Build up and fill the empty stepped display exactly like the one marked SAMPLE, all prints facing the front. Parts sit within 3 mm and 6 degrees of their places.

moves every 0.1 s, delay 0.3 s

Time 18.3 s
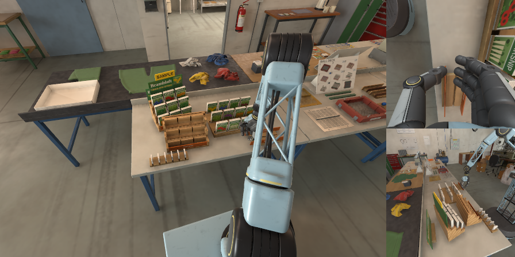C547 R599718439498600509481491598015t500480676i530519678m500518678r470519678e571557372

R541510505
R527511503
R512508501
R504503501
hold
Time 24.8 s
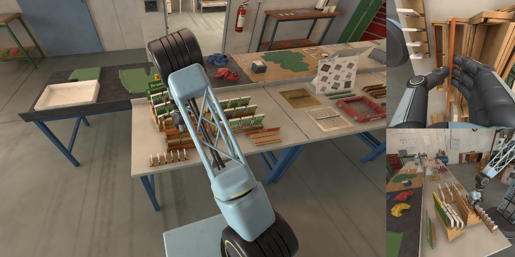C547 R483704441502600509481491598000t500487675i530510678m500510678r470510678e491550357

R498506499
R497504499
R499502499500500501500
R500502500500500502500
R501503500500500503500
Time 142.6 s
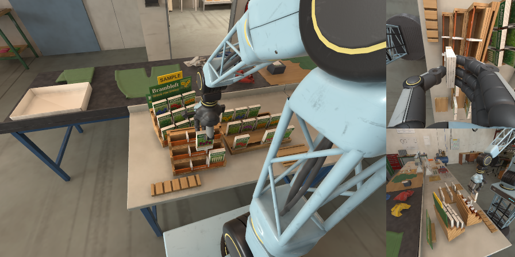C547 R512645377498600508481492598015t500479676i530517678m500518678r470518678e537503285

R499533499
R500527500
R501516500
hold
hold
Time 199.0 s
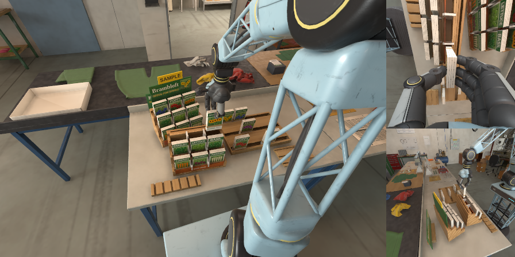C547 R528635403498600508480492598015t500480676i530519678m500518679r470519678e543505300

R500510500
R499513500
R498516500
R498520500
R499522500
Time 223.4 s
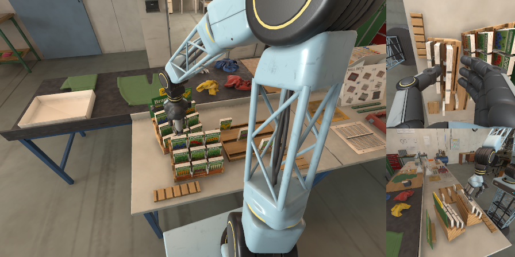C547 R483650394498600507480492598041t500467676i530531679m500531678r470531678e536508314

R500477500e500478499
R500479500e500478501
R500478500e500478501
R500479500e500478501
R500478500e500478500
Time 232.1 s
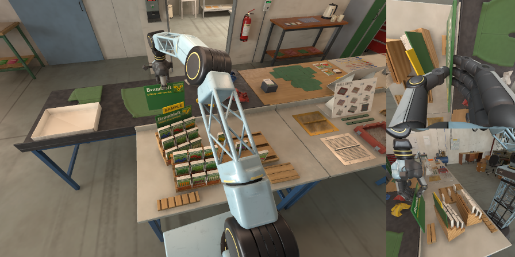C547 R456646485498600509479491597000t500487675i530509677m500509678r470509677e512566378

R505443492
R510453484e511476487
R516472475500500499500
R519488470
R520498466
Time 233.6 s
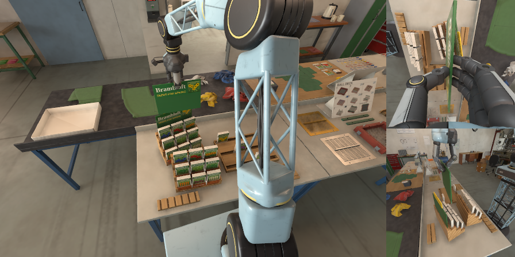C547 R483626440501600510480491597000t500487675i530509677m500509678r470509678e536520337

R525521459499501498500
R520525467
R514527477
R509526485
R506525490
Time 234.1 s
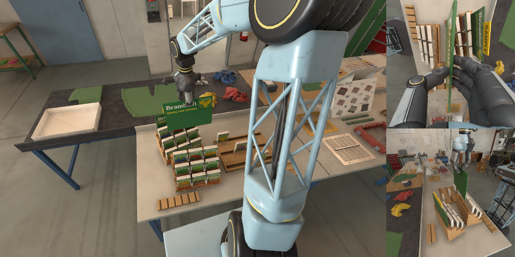C547 R496636418503599510480491598000t500487675i530509678m500509678r470509678e539512321

R504526493
R502527496
R501528498
R500528500
R500528500
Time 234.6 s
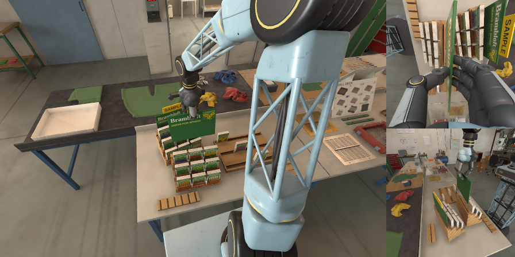C547 R499650413503600509480492598000t500487675i530509678m500509678r470509678e539513323

R500528499
R500527499
R500525500
R500522500e500508514
R500514499
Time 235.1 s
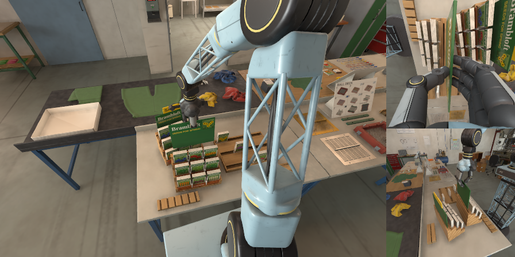C547 R499665413503600509480492598000t500487675i530509678m500509678r470509678e538517332

hold
hold
hold
R501500496501500500500
R502500492502500500500
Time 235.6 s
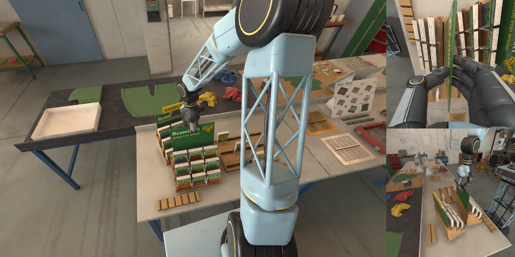C547 R499671413503600509480492598000t500487675i530509678m500509678r470509678e538520336

R503499489503499500500
R502499490
R502501492501500499500
R501503494501500499500
hold
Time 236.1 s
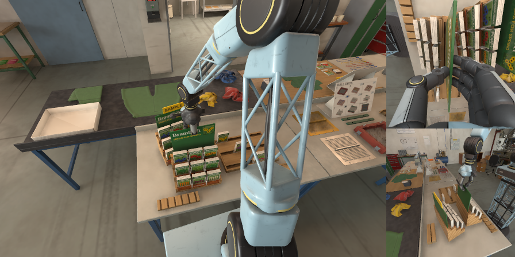C547 R500671409503599512479488597000t500487675i530509678m500509678r470509678e537518333

R501500499
hold
hold
R500500500
R500502500500501500500
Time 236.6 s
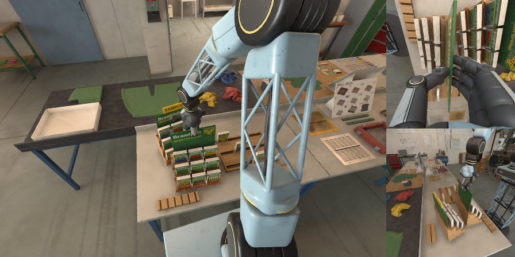C547 R501672408503599513479488597000t500487675i530509678m500509678r470509678e536517332

R500506500
R500508500
hold
R500502500
hold
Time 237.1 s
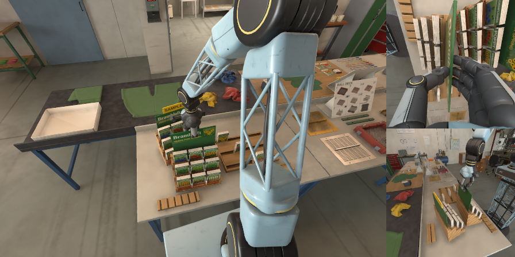C547 R501674408504599513480488597000t500487675i530509678m500509678r470509678e536518332

hold
R498499500
R496500499500500501500
R497501499
R499502500
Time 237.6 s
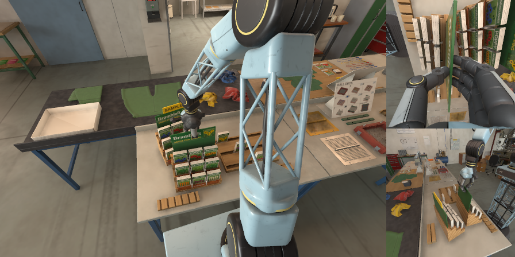C547 R500675408504599513480488597000t500487675i530509678m500509678r470509678e535518334

R500503500
R499505500
R500505500
R501505500
hold
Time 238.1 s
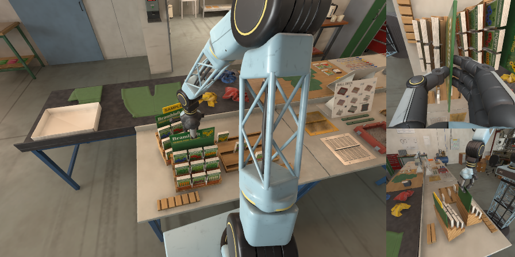C547 R499676408503599513480488597000t500487675i530509678m500509678r470509678e535519335

hold
hold
R503503500500500502500
R506507501500500503500
R507511501499500503500
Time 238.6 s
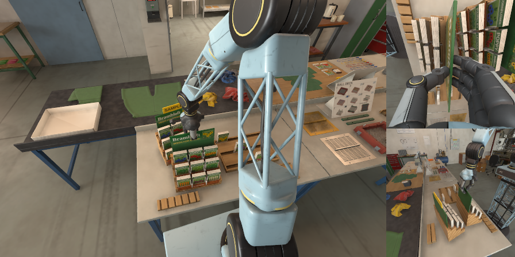C547 R499678408503599513480488597000t500487675i530509678m500509678r470509678e535519336

R504512501499499503500
R503513500
R502512500500500502500
R501508500
hold
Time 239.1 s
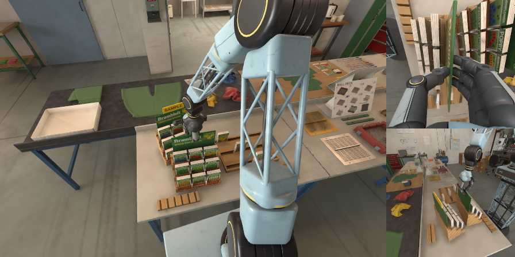C547 R502683408498599512480488597000t500487675i530509678m500509678r470509678e538522340

hold
hold
Rt500509496i500495498m500494498r500494498
Rt500501500i500499500m500499500r500499500
Rt500499500i500501500m500501500r500501500
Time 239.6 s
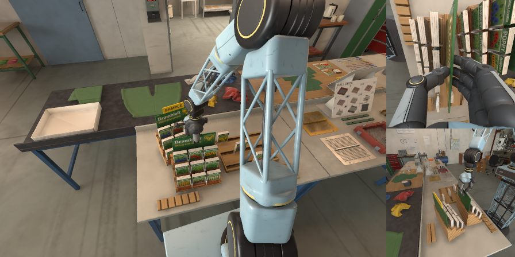C547 R502685408497599512480488597000t500486675i530510678m500510678r470510678e538523341

hold
Rt500500499i500501499m500501499r500501499
Rt500499499m500501499r500501499
Rt500498500i500502500m500502500r500502500
Rt500498500
Rt500499500
Ri500503500m500503500r500503500
R500497500t500500501
R500492500t500499501
R500488500
R501486500
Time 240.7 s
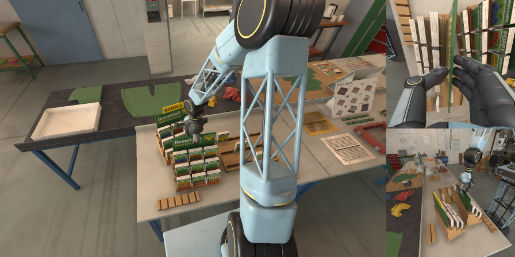C547 R502685408497599512480488597008t500483675i530514678m500514678r470514678e539523341

R501486500
R500486500
R500486500
R500487500
R500490500
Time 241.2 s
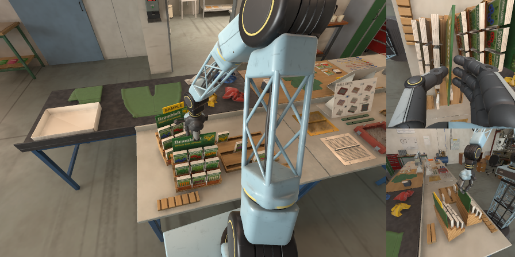C547 R502679408497599512481487597010t500482675i530515678m500515678r470516678e540520336

hold
hold
R500500500
hold
R500497499t500497500i500503500m500503500r500503500
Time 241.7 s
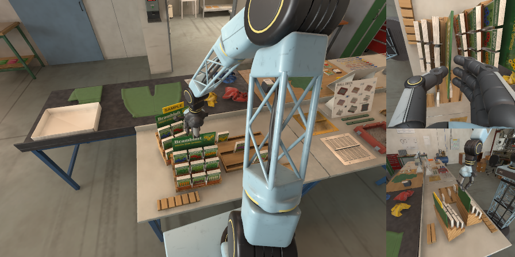C547 R502674408497599512481487597010t500482675i530515678m500515678r470516678e541518334

R500488497t500493500i500507500m500506500r500506500
R502479492t500490500i500510500m500509500r500509500
R505478477t500489500i500511500m500511500r500511500
R508483463t500488500i500511500m500512500r500511500
R509491454t500488500i500511500m500512500r500512500
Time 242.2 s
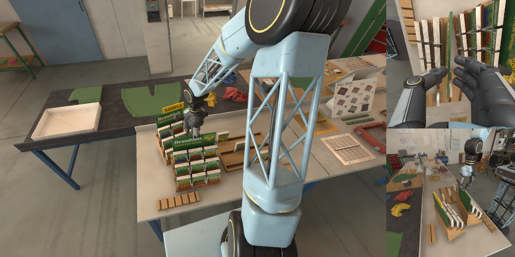C547 R502671407497599512480487597018t500479675i530520678m500519678r470519678e542516329

R510497451t500488500i500511500m500511500r500512500
R510501452t500490500i500509500m500509500r500509500
R510501456t500494500
R507500465
R505500476
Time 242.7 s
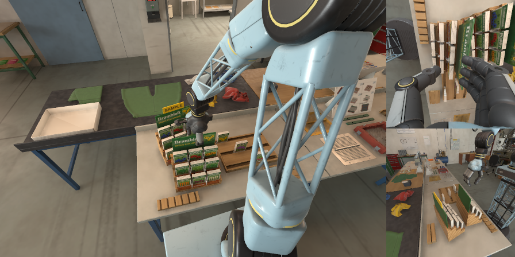C547 R506665387497599513480487597052t500462676i530536678m500537678r470537678e541508310

R503500488
hold
hold
hold
hold
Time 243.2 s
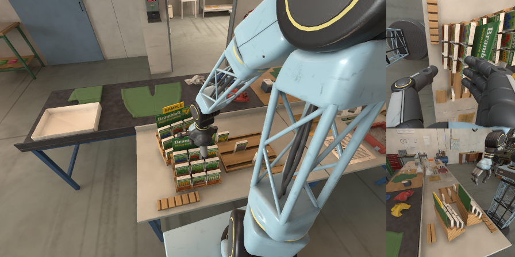C547 R509665374497599513480487597059t500458676i530540678m500540678r470540678e540505301

hold
hold
hold
hold
hold
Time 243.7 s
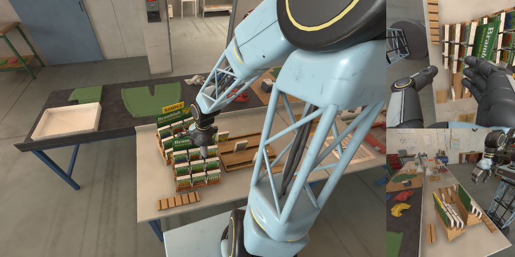C547 R509665374497599512480488597059t500458676i530540678m500540678r470540678e540505301

hold
hold
hold
hold
hold
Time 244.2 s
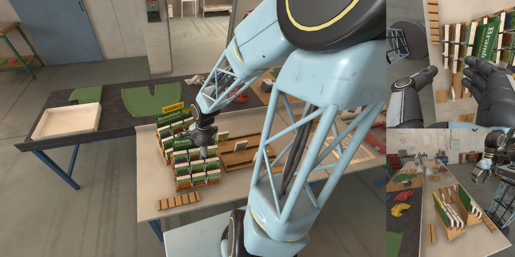C547 R509665374497599512480488597059t500458676i530540678m500540678r470540678e540505301

done
